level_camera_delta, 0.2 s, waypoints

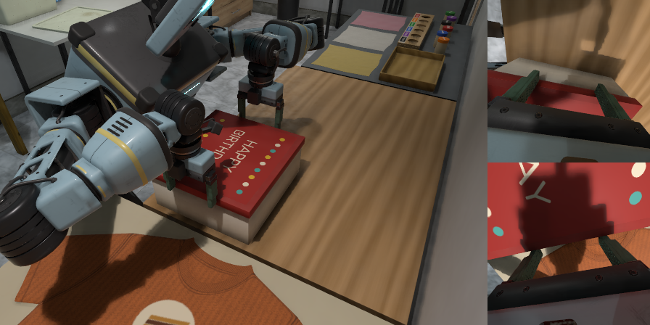R -118 565 579, 0 100 1, 87 0 -49, 100. L 43 564 864, 0 100 0, 87 0 -49, 100. Base. Camera 683, 0 64 77, 100 0 0

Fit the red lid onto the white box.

R502503503501501499499 L498503496498501501501 B500500500
